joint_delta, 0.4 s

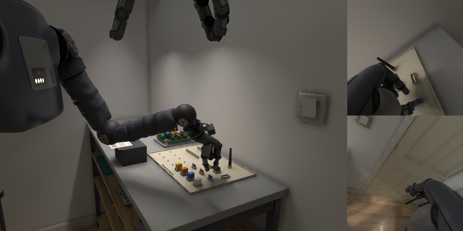R joints 118 73 -77 131 91 -95 58, 400 -270 454, 0 0 -100, 100 0 0, 96, tips 15 -12 123, 21 106 124, 4 106 125, -13 107 122, -28 104 102. L joints 21 12 -26 96 -9 -89 53, 569 191 58, 0 -1 -100, -87 -50 1, 6, tips 15 -31 124, 16 -62 126, 6 -43 74, -10 -40 66, -22 -39 60. Torso joints 820. Base. Camera 390 -574 414, 6 97 -21, 100 -6 0

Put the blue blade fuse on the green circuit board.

R500500500501500500501500 L489501498486495527506499t500500500i500500500m500500499r500500500l500500500 B500500500
